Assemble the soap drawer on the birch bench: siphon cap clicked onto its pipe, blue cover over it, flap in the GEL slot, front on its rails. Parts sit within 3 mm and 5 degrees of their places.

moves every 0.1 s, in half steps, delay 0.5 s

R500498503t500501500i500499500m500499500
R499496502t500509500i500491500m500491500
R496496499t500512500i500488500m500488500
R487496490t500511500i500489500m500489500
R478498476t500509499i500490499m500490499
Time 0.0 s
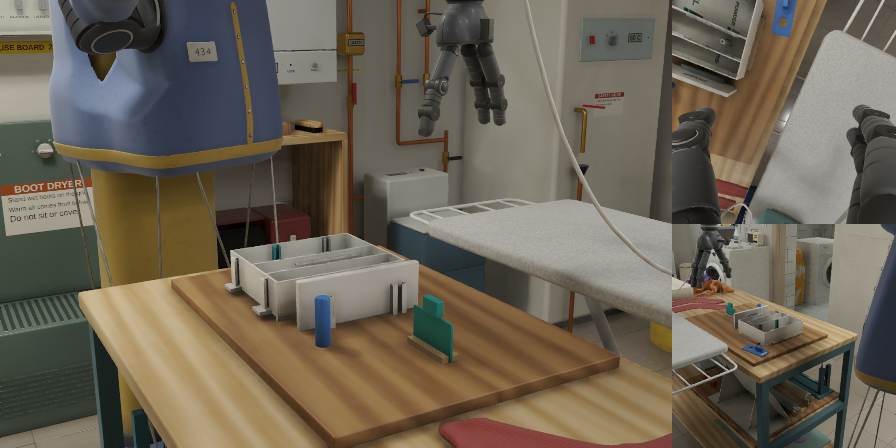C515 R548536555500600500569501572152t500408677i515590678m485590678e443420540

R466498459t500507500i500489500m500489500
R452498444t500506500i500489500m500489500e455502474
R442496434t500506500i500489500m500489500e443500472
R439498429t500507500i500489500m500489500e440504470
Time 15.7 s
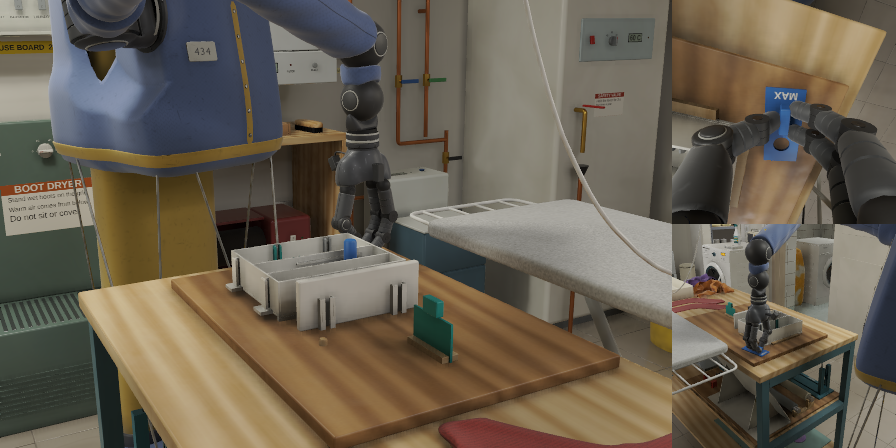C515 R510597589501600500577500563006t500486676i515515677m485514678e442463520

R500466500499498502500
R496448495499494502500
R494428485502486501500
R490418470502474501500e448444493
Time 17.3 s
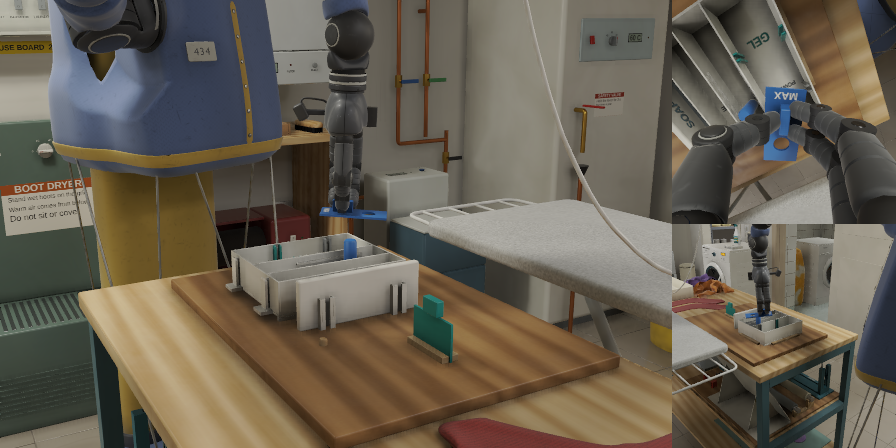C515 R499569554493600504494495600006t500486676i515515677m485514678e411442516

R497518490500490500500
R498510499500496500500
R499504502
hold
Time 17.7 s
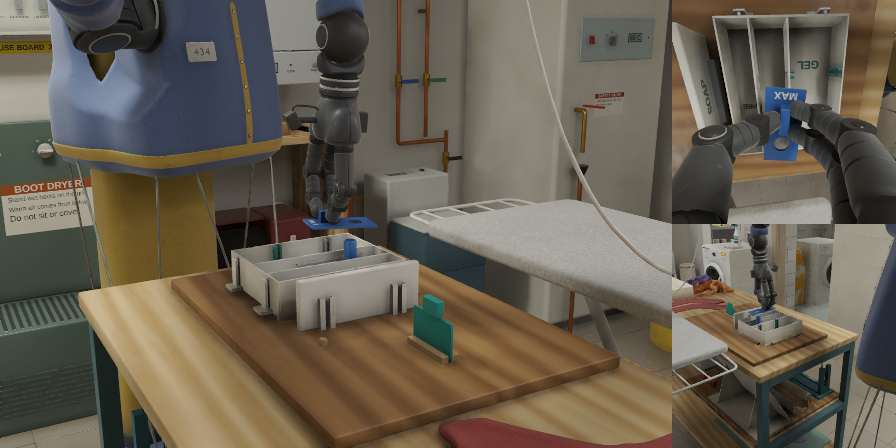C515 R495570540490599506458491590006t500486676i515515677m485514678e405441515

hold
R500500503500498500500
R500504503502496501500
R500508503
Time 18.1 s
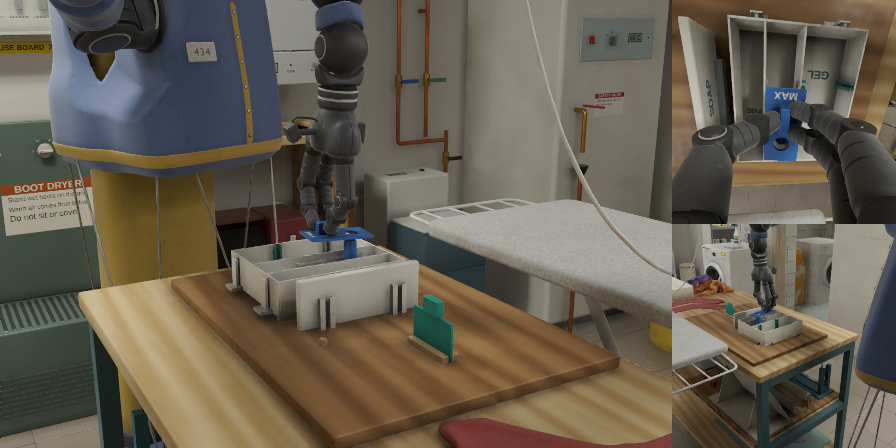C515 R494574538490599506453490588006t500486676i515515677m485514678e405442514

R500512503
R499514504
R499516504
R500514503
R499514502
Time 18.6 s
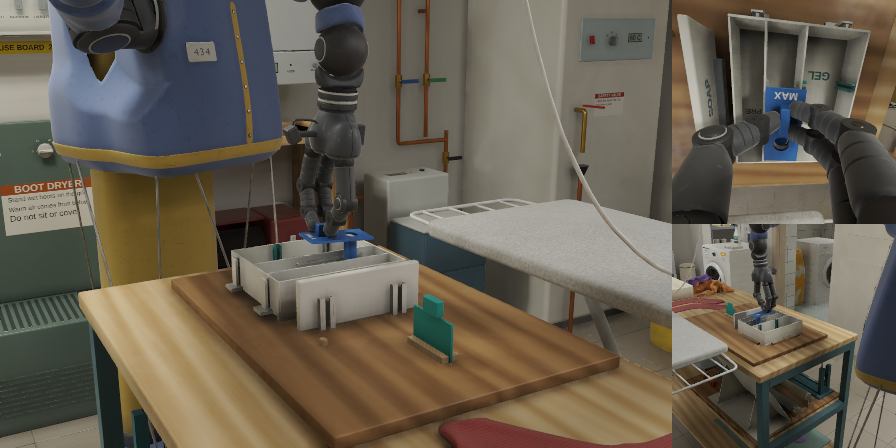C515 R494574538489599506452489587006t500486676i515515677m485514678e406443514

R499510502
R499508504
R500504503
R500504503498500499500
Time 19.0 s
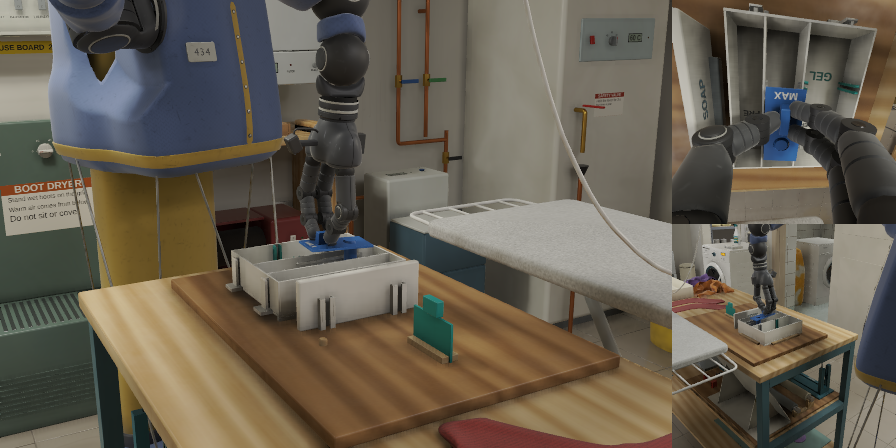C515 R494578539489599507452489587006t500486676i515515677m485514678e407446513

R499506502496500495500
R498508503494500491500e485504496
R496508505496500489500e479508494
R496506505497500490500t500515494i500488496m500487495
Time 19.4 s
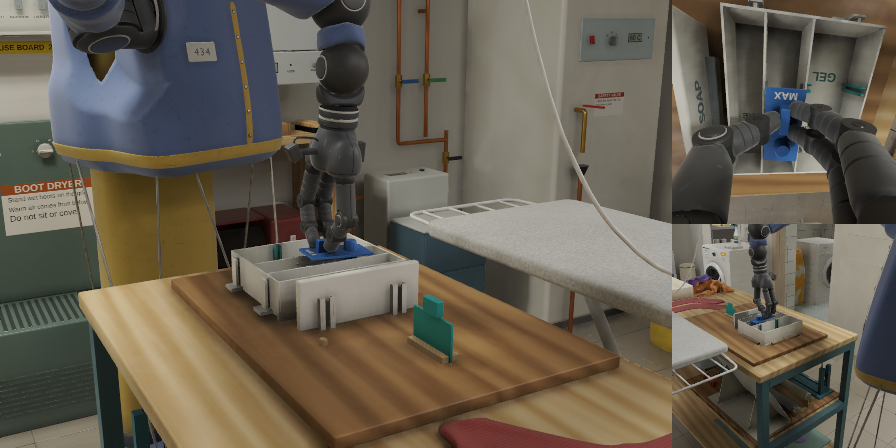C515 R494581538489599507452489587006t500486676i515515677m485514678e408447513

R498506503499500492500t500505498i500496499m500495499
R498504503502500494500t500499500i500501500m500501500
Rt500498500i500502500m500502500
Rt500497500i500503500m500503500
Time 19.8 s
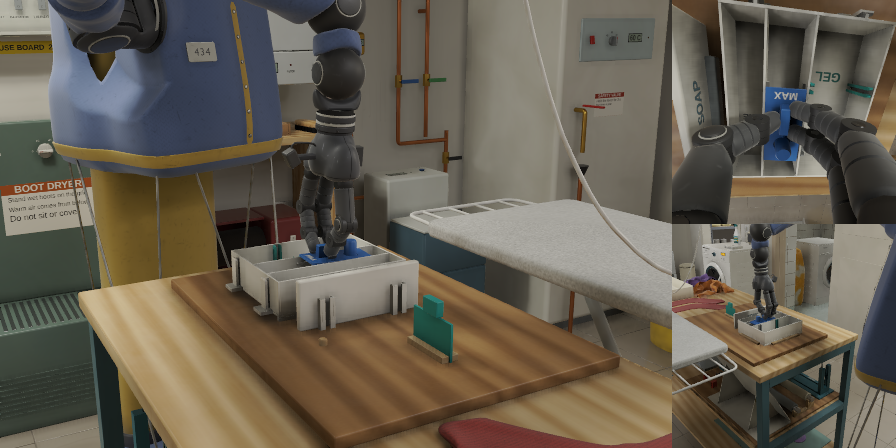C515 R494583538493600504452493587006t500486676i515515677m485514678e405448512

hold
hold
R500492503t500498500i500499500
R500482503
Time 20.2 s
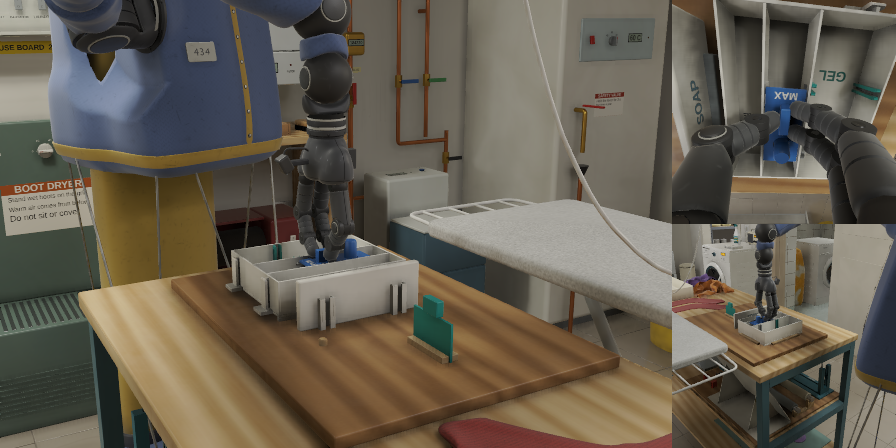C515 R494584539499600504451496587009t500484676i515516678m485515678e401449511

R502464501498498499500t500498500i500499500m500501500
R504452495498494499500t500496500i500503500m500504500
R509452484500486500500t500496501i500504500
R519462472500476500500e508478509
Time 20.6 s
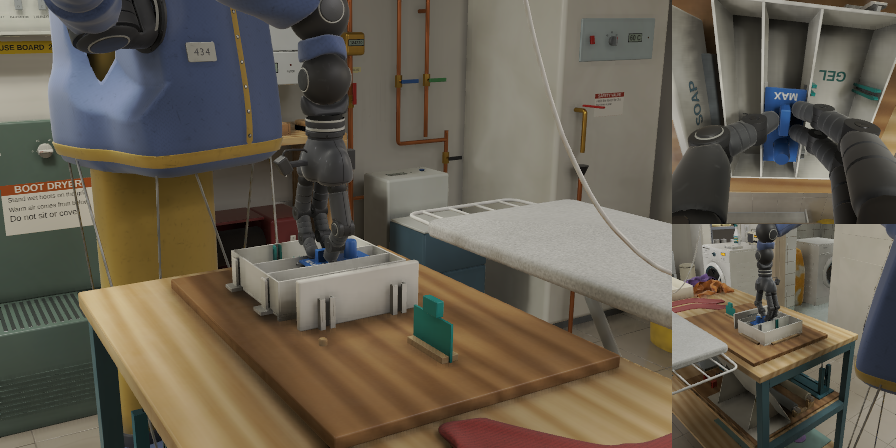C515 R494584539499600504451496587013t500482676i515518678m485518678e401449511

R533478452498462499500e516500502
R542490437498448499500t500499500e525522496
R548498426497440498500
R552498421497434498500
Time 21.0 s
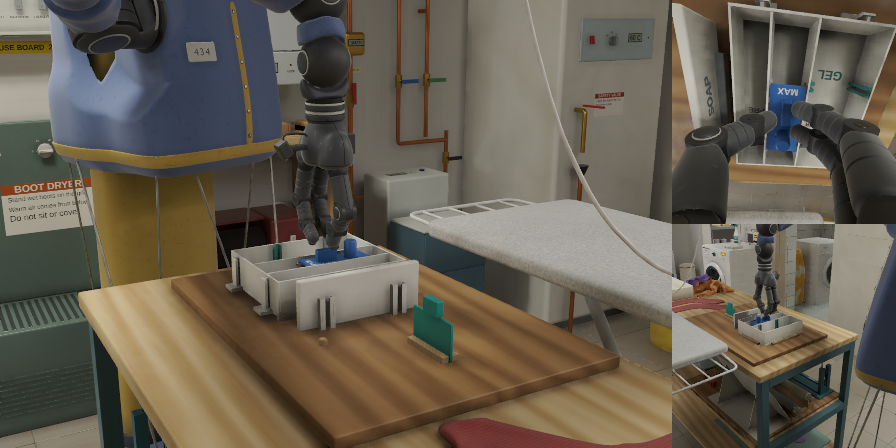C515 R494577537499600504449497586017t500480676i515519678m485519678e399446512

R554496418497430498500
R555496416495432496500e545518504
R555496414495430496500e548522503
R551498416497432498500e551516508
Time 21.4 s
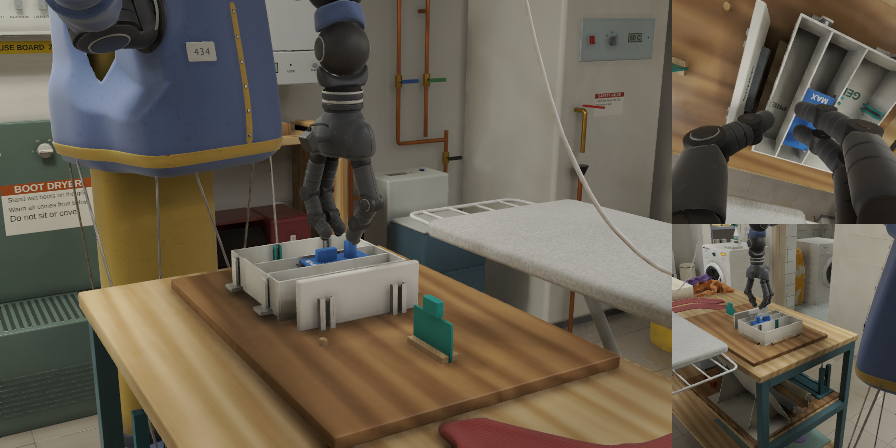C515 R502574526498600503425497566022t500477677i515521678m485521678e402446512

R554496418497432498500e554524508
R552498421495434496500e558526509
R546500432495442496500e553522510
R538500443497452498500e548532506
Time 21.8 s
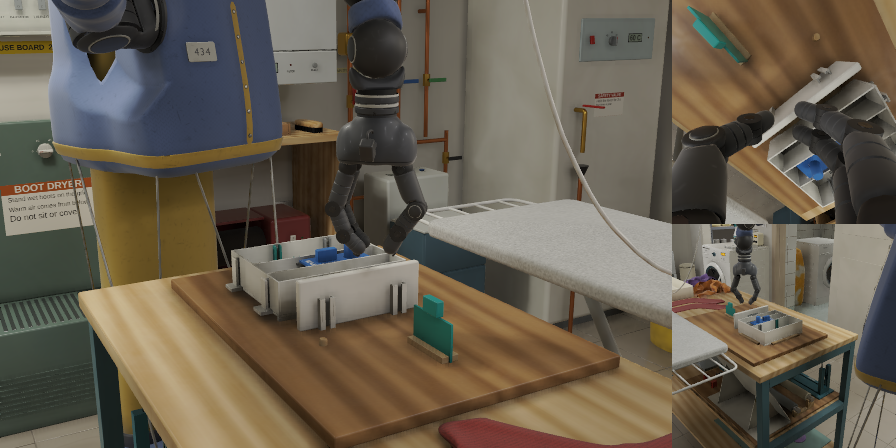C515 R514574505499600502401499515022t500477677i515521678m485521678e414447514

R523510462496468499500e534538501
R514518478496482499500e524528501
R506518492498490499500
R503510500
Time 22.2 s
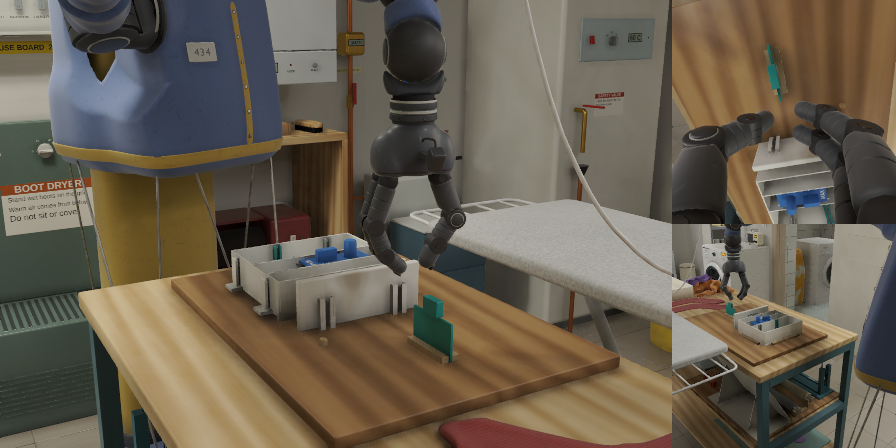C515 R524574490500600501404500473022t500477677i515521678m485521678e422450516

R500502503
hold
hold
hold
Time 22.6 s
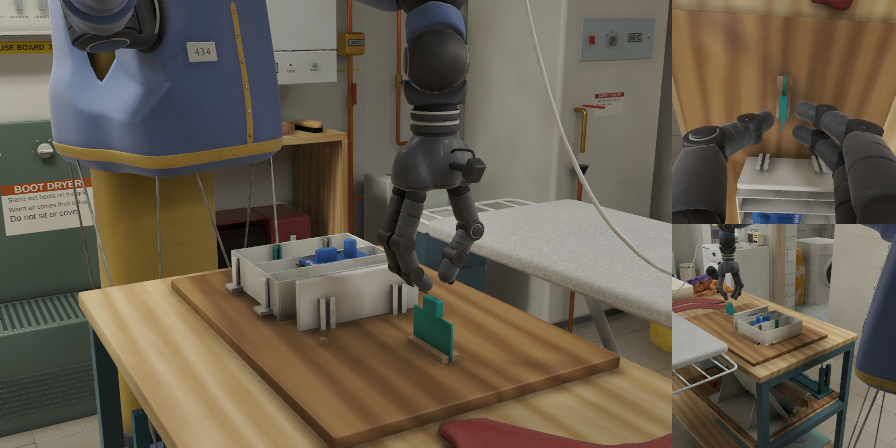C515 R529577482500600500412500452022t500477677i515521678m485521678e430455517

R499504504
R499510504499502502500
R498516503
R500520503
R500522503
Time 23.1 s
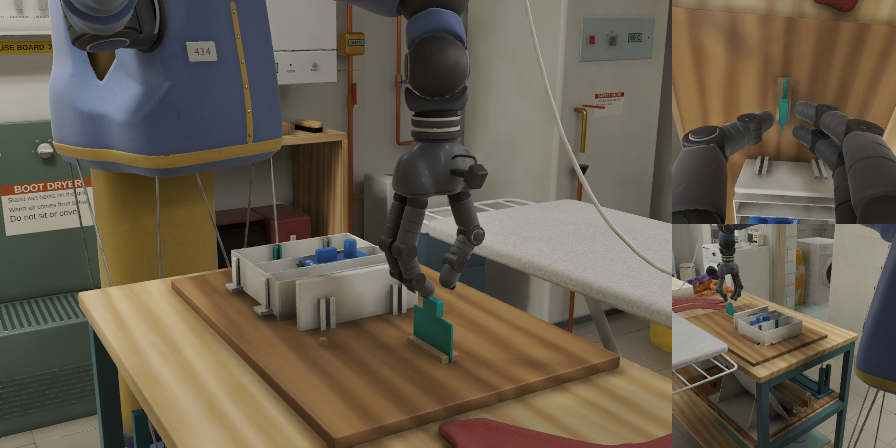C515 R529578482500600500412500452022t500477677i515521678m485521678e430456517

R499518504t500504500i500497500m500496500
R499510504t500505500i500496500m500495500
R500504503t500505500m500495500
R499500502t500505500i500496500m500495500
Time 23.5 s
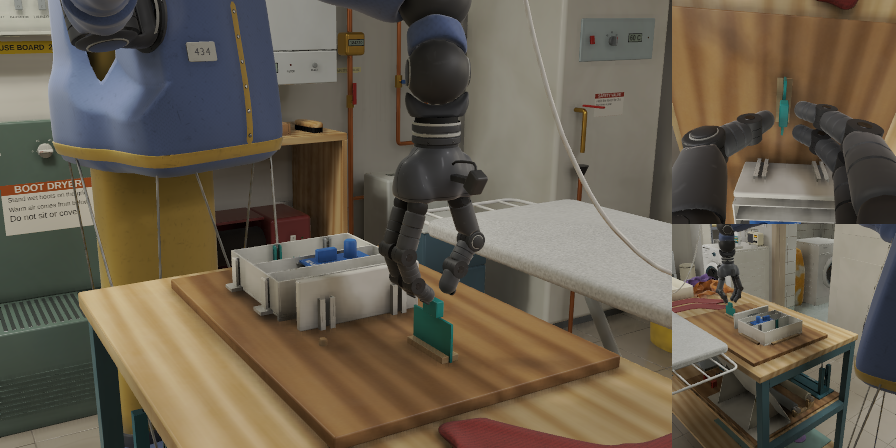C515 R529581482499600499412499453022t500477677i515521678m485521678e431458517

Rt500505500i500496500m500495500
Rt500505500i500496500m500495500
Rt500499500i500496500m500500499
Rt500508496i500495498m500493497
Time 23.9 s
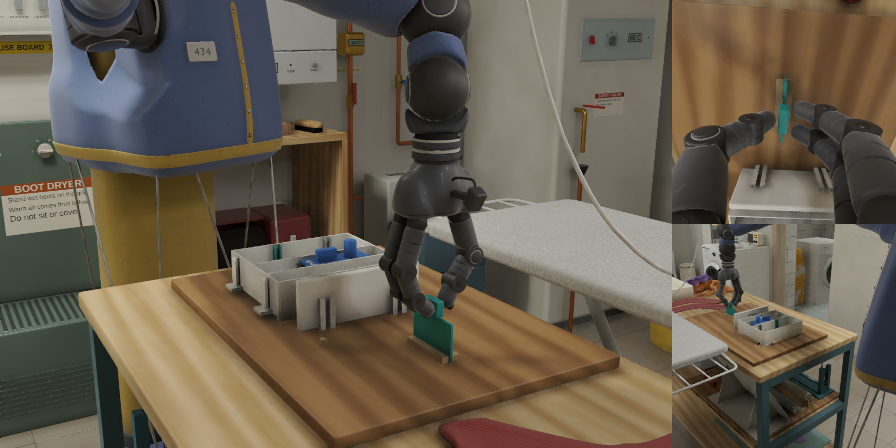C515 R529585482499600499412499453015t500481677i515519678m485518678e431460516

R500492503t500516492i500489495m500487494
R499484504t500523489i500485493m500483493
R496462509m500483493
R490442517
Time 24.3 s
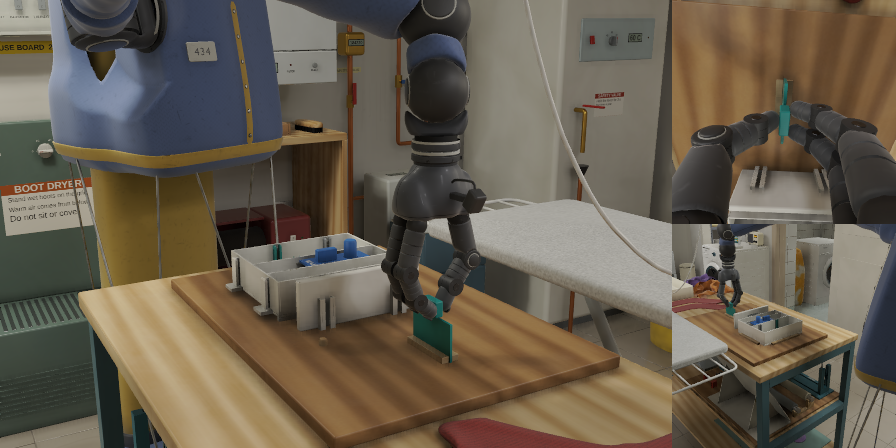C515 R529585482500600499412499453009t500484677i515516678m485515679e431460516

R480424530500500503500
R467420548
R455430564
R443448575503500502500e444464495
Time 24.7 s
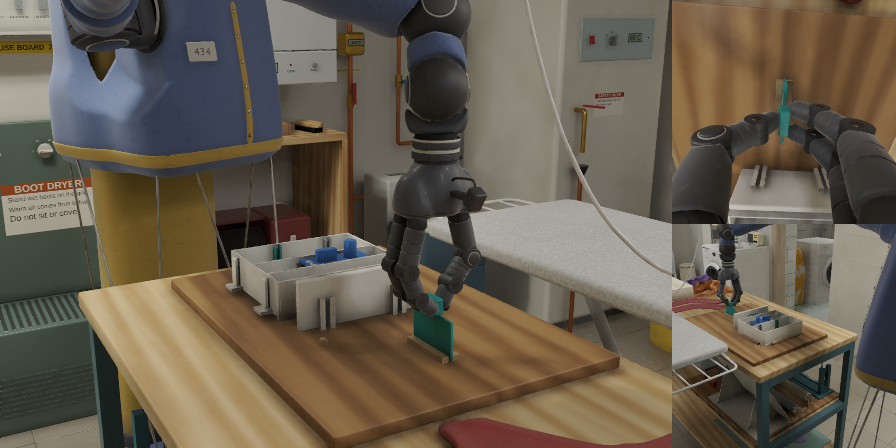C515 R529584482499600499412499453006t500486676i515514677m485514678e430458516

R440470583
R437486588504500505500
R437496588
R437498588504500505500
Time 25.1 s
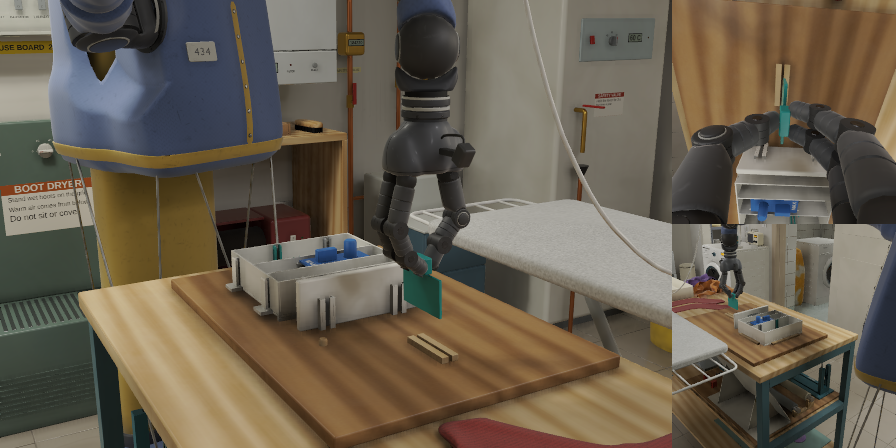C515 R525570488499600499412498453006t500486676i515514677m485514678e424450516

R437498588e456500492
R435498589505500504500e456496495
R435498586
R434498588504500505500
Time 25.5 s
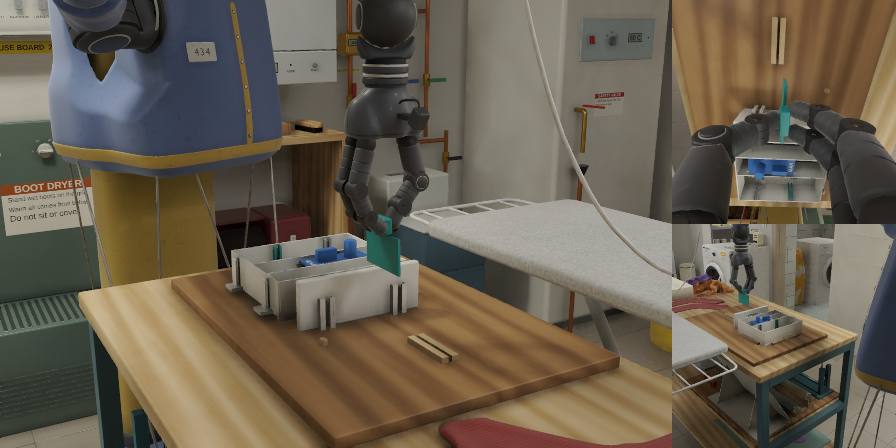C515 R511563506497600500412497453006t500486676i515514677m485514678e408443514

R437500588
R440500583504500505500e471502496
R446500575e474500498
R456502562e480504497
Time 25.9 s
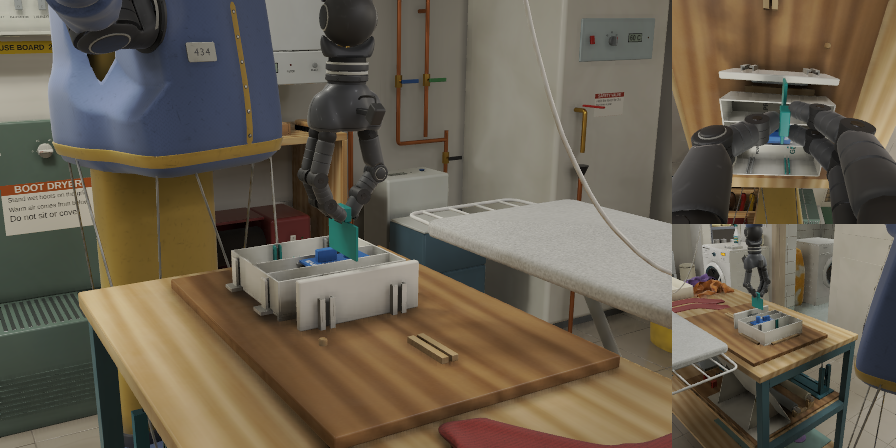C515 R497563524496600501412497453006t500486676i515514677m485514678e397442513

R469512544503500502500e489512494
R481520528
R491520516
R497512508
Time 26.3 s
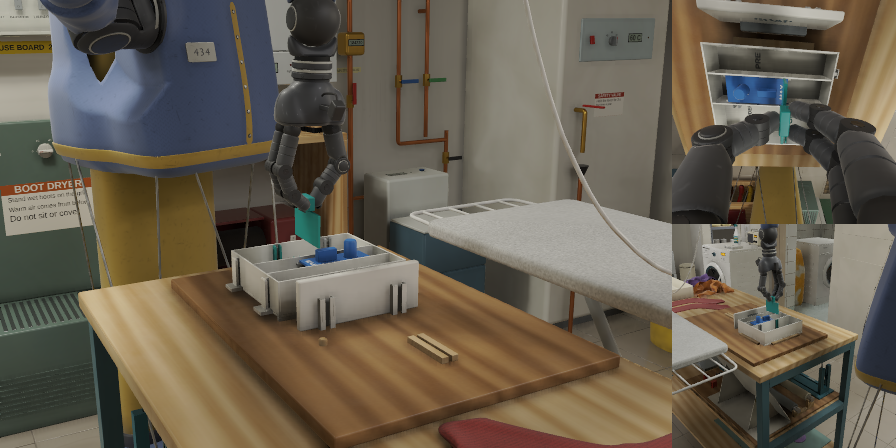C515 R484563541494600502412495453006t500486676i515514677m485514678e390441513

R499504504
hold
hold
R500500503
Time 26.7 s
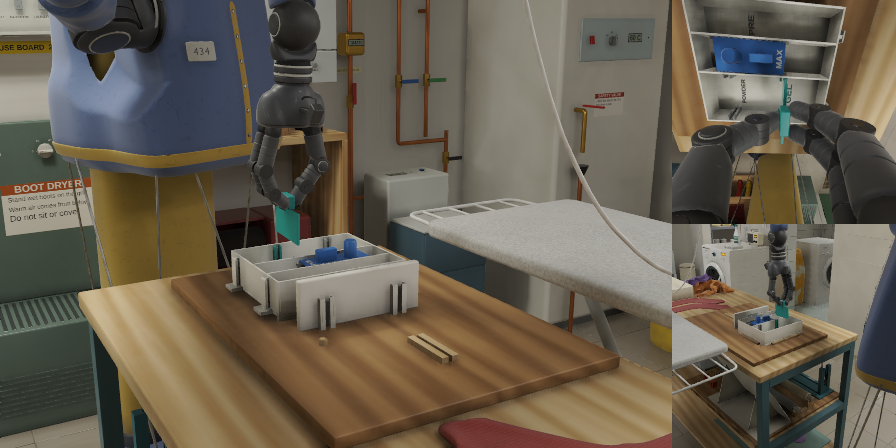C515 R478567549493600503412495452006t500486676i515514677m485514678e389443512

R499504502
R499504502
R500504503
R500504503
R500504503
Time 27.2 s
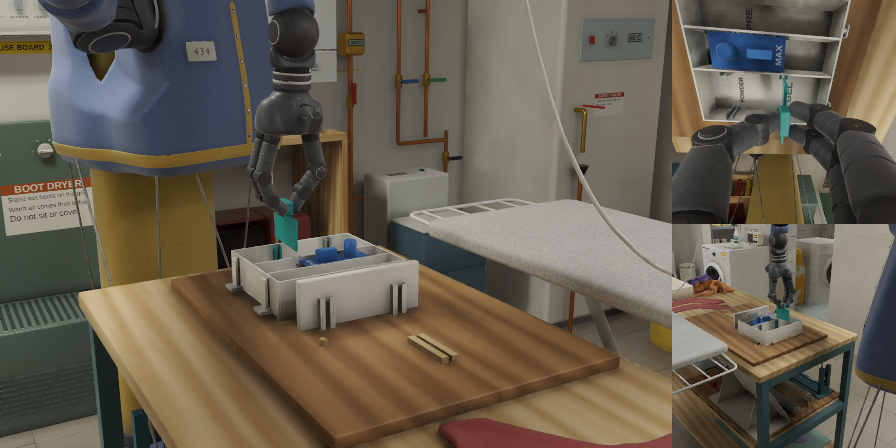C515 R478568549492600503412495452006t500486676i515514677m485514678e390444512

R502504501
R503504500
R502506501
R499508504498500499500
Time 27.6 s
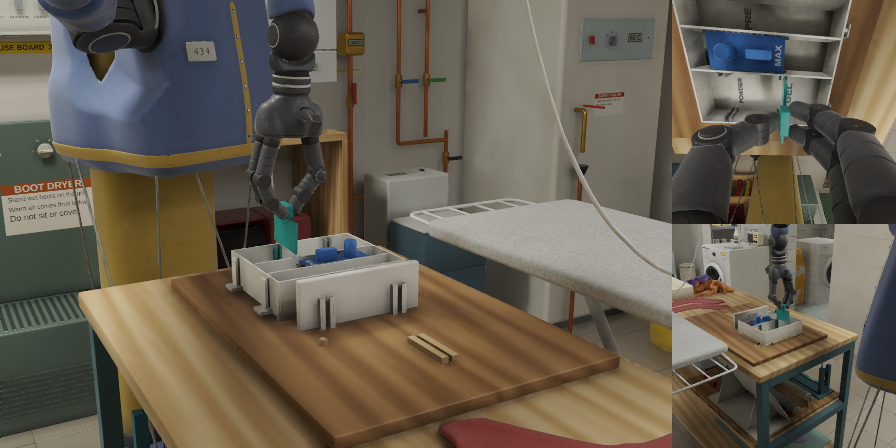C515 R478570549492600504412495452006t500486676i515514677m485514678e390445511

R498510506497500498500
R498508506497500498500
R498504506
R499500504
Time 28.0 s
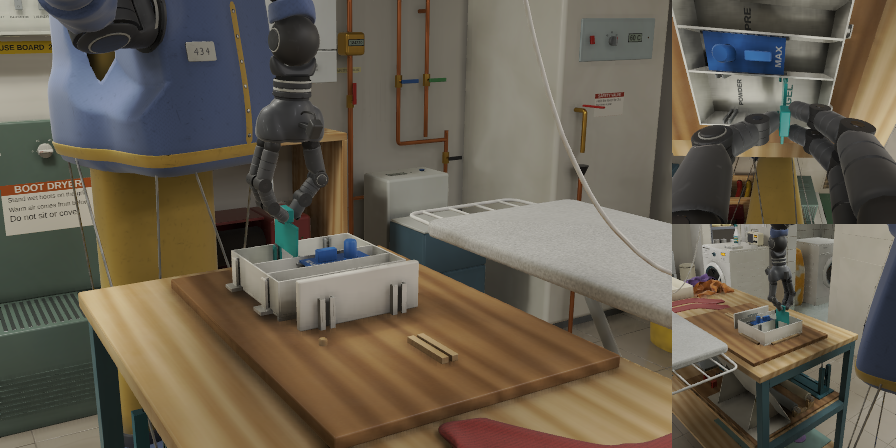C515 R478571549492600504412495452006t500486676i515514677m485514678e390446511

hold
hold
R499508504497500498500
R498518506494500495500
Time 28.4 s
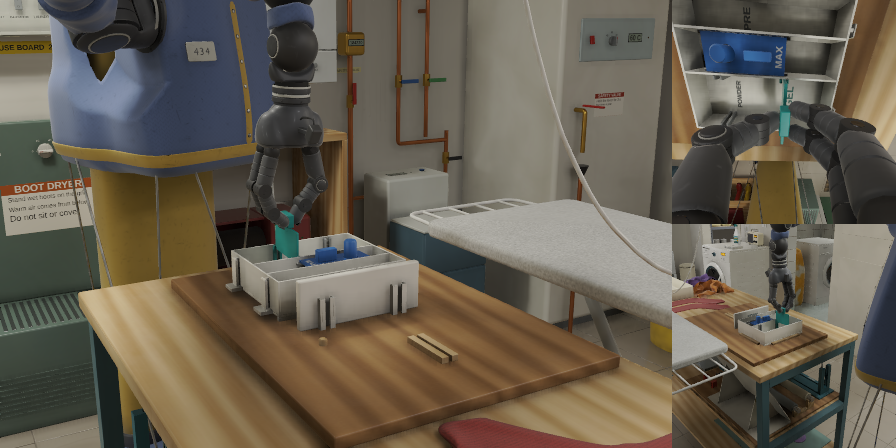C515 R478573549494600502412495453006t500486676i515514677m485514678e390447511

R497524508492500497500t500520490i500484493
R498524506e505510496
R499524504
R499522504498500499500
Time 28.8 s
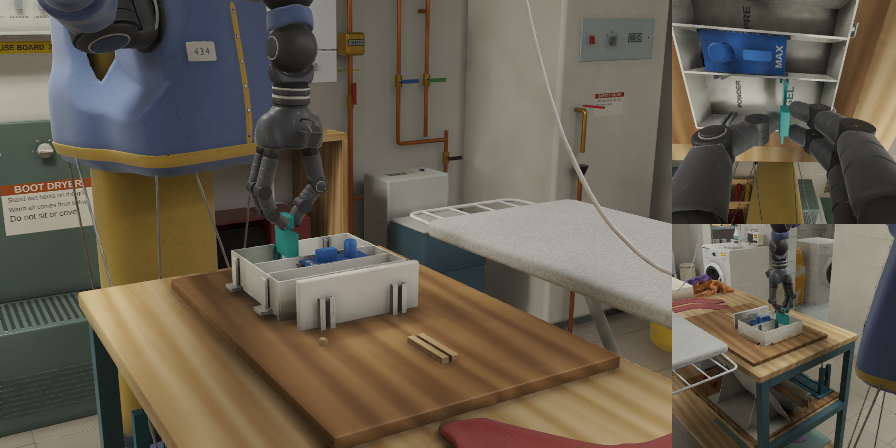C515 R478574549494600502412495453006t500486676i515514677m485514678e390447511

R499518502
R499512502t500515493i500488495m500487495
R500504503t500505498i500496499m500496499
R500500503t500499500i500501500m500501500
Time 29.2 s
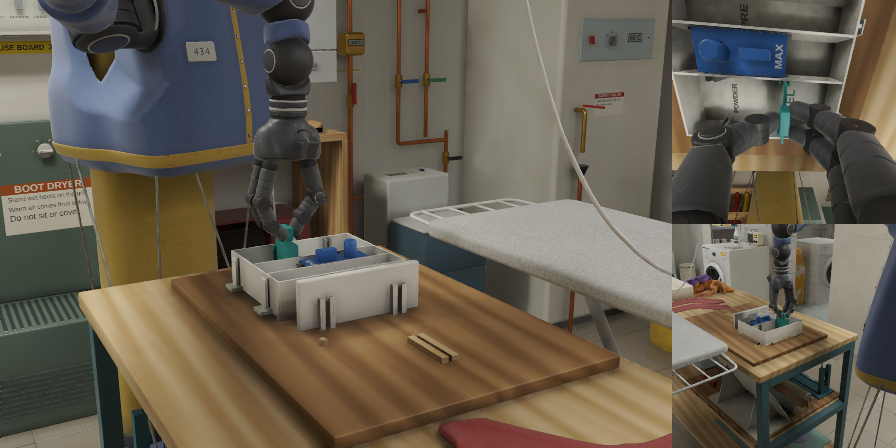C515 R478579550496600498412495453006t500486676i515514677m485514678e392449510

Rt500498500i500502500m500502500
Rt500497500i500503500m500503500
Rt500496500i500504500m500504500
Rt500494500i500505500m500505500
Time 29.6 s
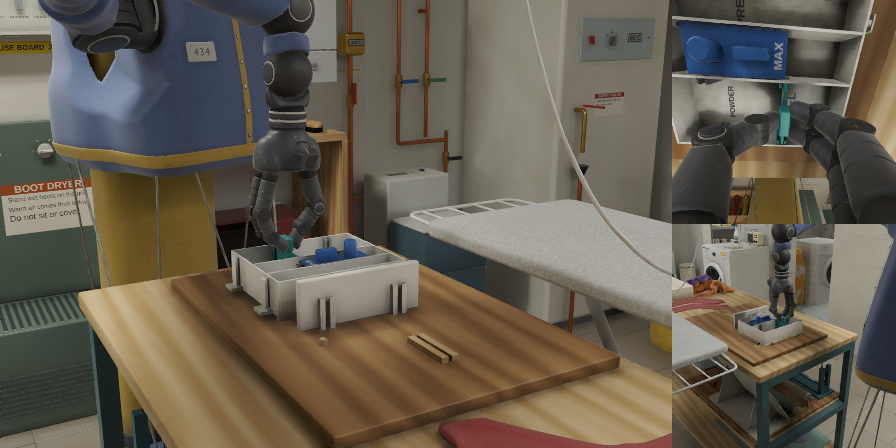C515 R477583550496600498412495453006t500485676i515514677m485514678e393452509

R499498504
R499496504
R500490503
R500480503
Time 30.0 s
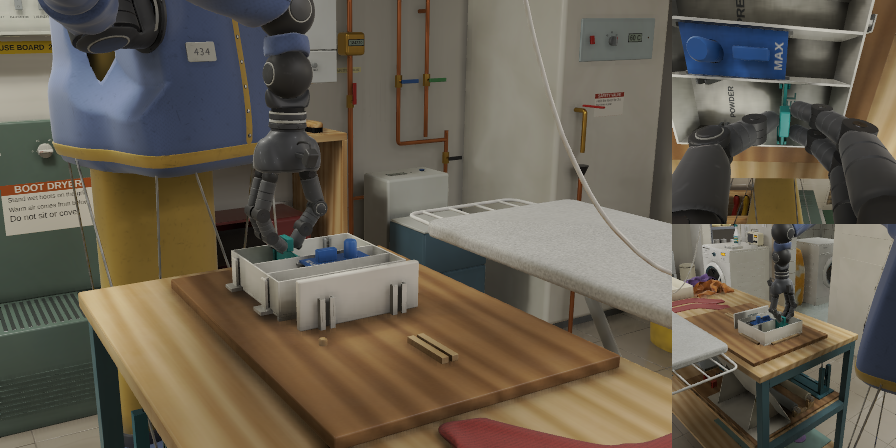C515 R477584550496600498412495453013t500482676i515517678m485517678e393452509

R502464501500502500500
R504452498500508500500
R512458487500518500500e491480506
R521472476500532500500
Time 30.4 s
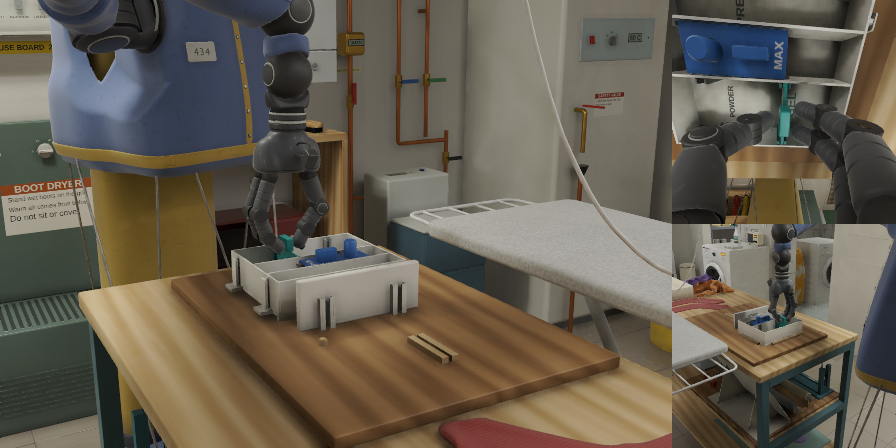C515 R477583550496600498412496453022t500477676i515521678m485521678e393452509

R533486460498550499500
R540496450498562499500
R547498440498572499500e514516495
R548498439498576499500e515514496
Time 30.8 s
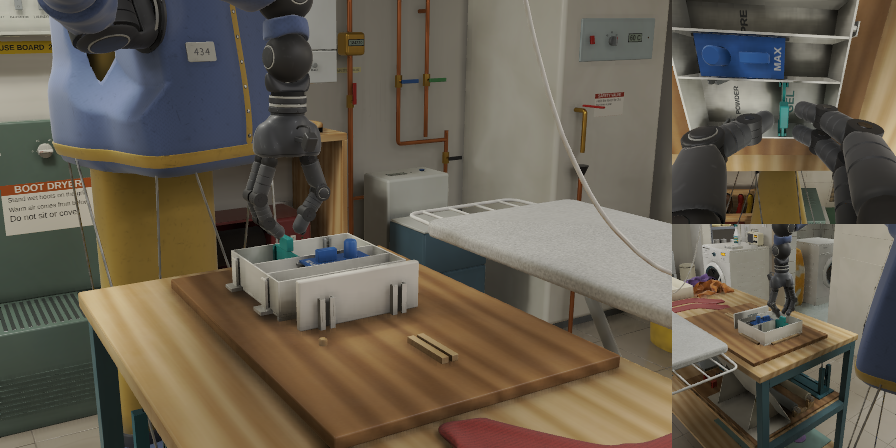C515 R478575549496600498409496459022t500477676i515521678m485521678e391448510

R550498437498578496500e520520497
R550496437498578496500e518520496
R548496436497578498500
R547498440498576499500
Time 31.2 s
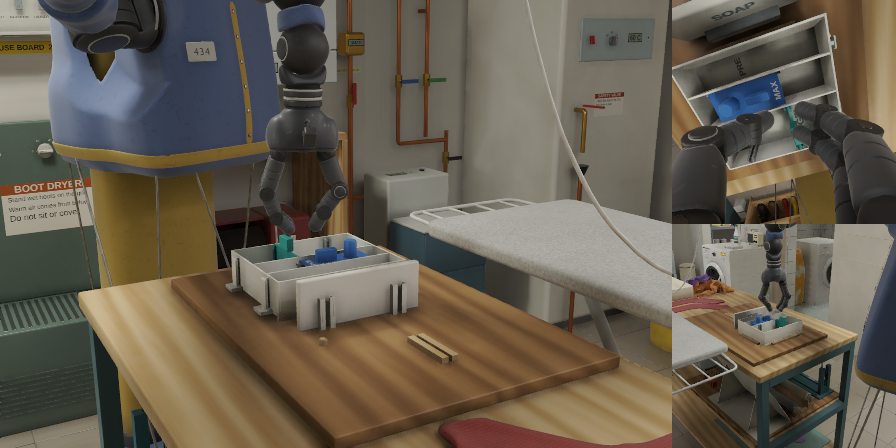C515 R487574538496600499400496501022t500477676i515521678m485521678e393449510

R544498445500570497500
R536500452498558499500
R524508468498540499500e518516499
R516516485498524499500
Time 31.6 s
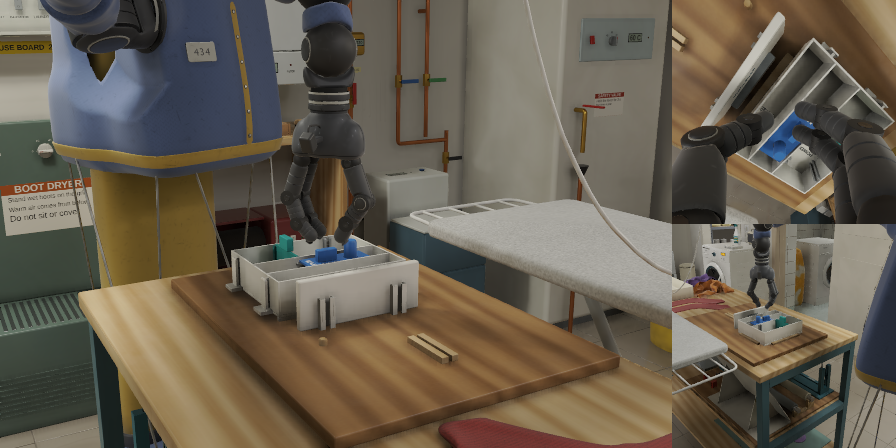C515 R497574524498600500417498555022t500477676i515521678m485521678e398453510

R506518495498512499500
R503512500
R500504500
hold
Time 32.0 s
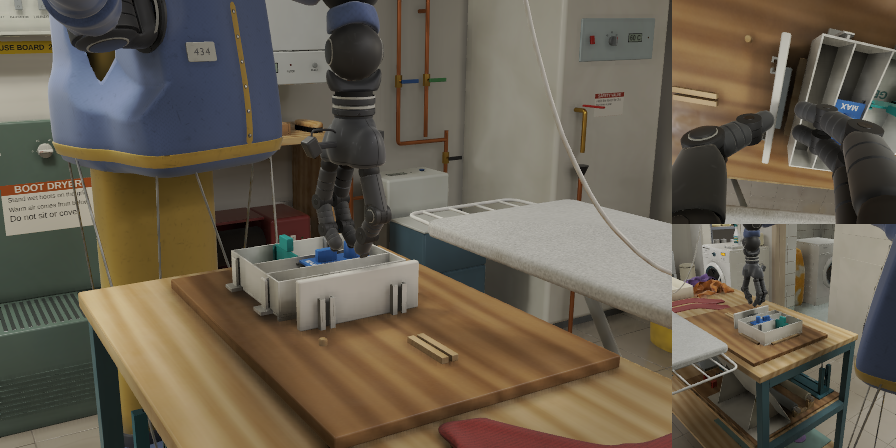C515 R505575513498600501448498585022t500477676i515521678m485521678e403457509

R500498503498500499500
hold
hold
R499502504
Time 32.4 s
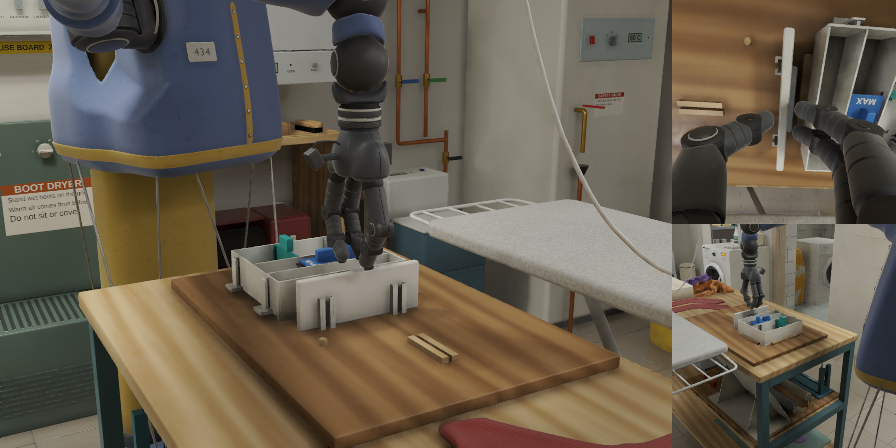C515 R506578512499600501453498588022t500477676i515521678m485521678e404459509

R498508506498500499500
R498514506
R501520506
R502522504
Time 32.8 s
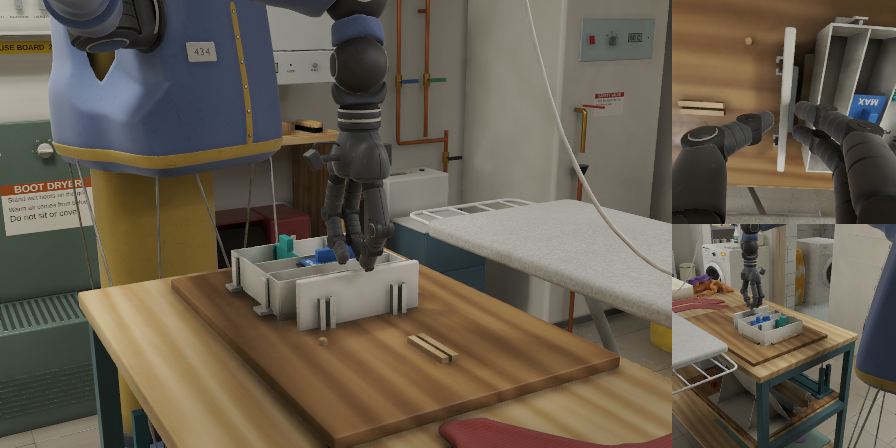C515 R506579512499600501453499588022t500477676i515521678m485521678e404459509

R500518503t500503500i500497500m500496500
R499510502t500504500i500496500m500495500
R498504503
R499500504t500504500i500496500m500495500
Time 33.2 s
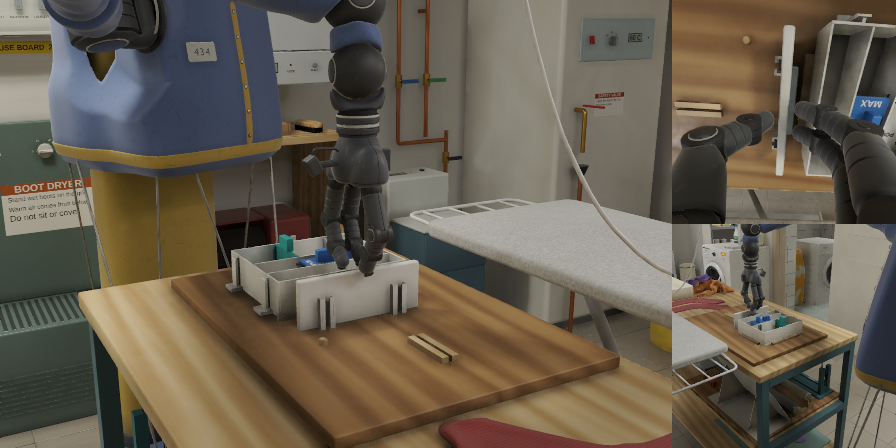C515 R506582512500600500453500588022t500477676i515521678m485521678e404461508

R500498503t500504500i500496500m500495500
Ri500496500m500495500
Rt500499500i500496500m500499500
Ri500496500
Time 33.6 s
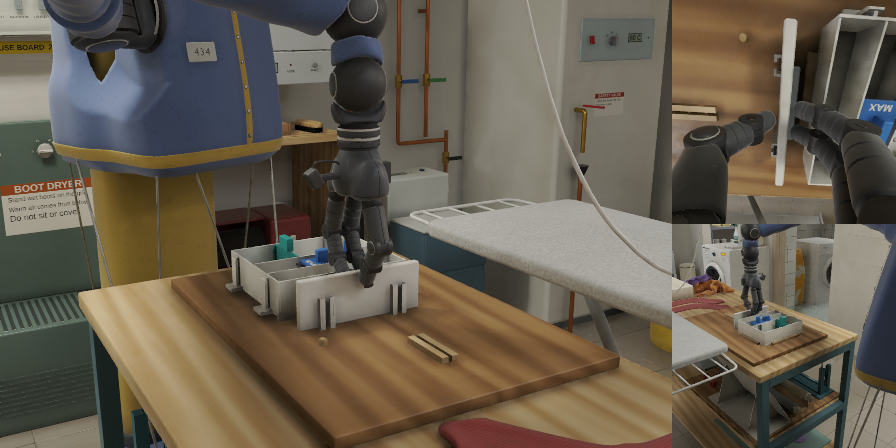C515 R506585512500600500453500588016t500480676i515519678m485518678e404462508

R500492503t500504498i500498499m500496498
R499482504t500514495i500493497m500490496
R496460505500496500500t500522491i500488494m500484493
R494438505500492500500t500522490i500485493m500483493e488466506
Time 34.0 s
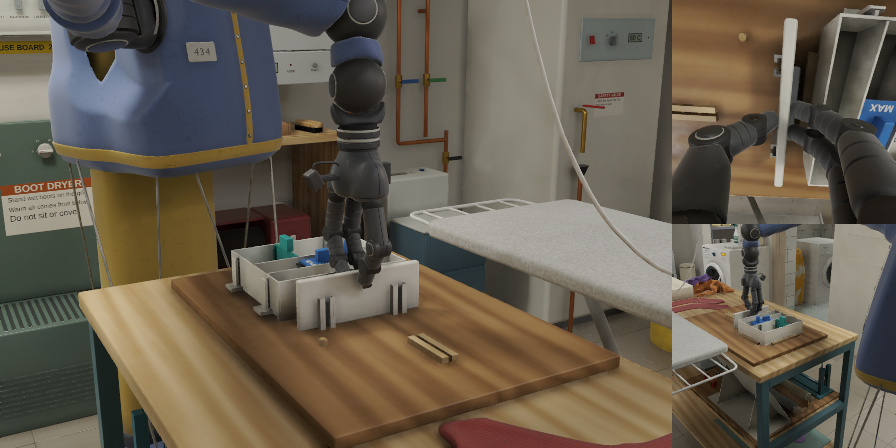C515 R506585512500600500453500588010t500482677i515515678m485514678e404463508

R483420510500482500500t500520491
R468412513499468502500
R450424520499450502500
R439442524499436502500
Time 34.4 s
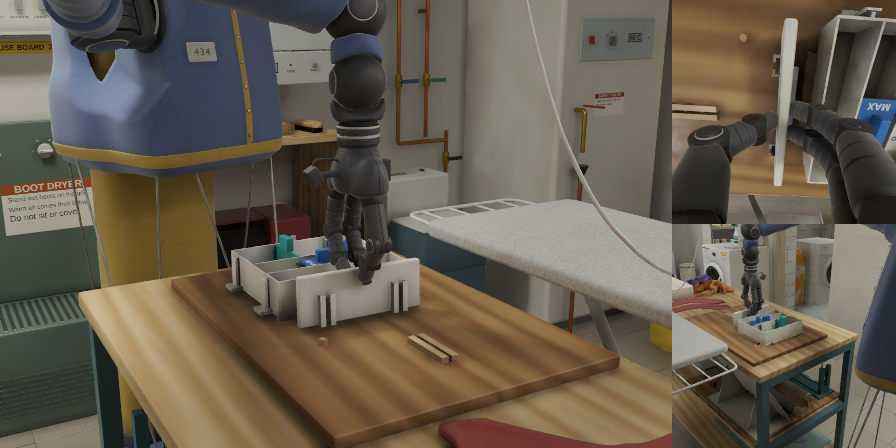C515 R506582513500600500452500588007t500484676i515514678m485513678e403461508

R427466527499428504500e442474504
R424484528499424504500e440480503
R424494531502422504500e439490502
R424496531502422504500e439496502
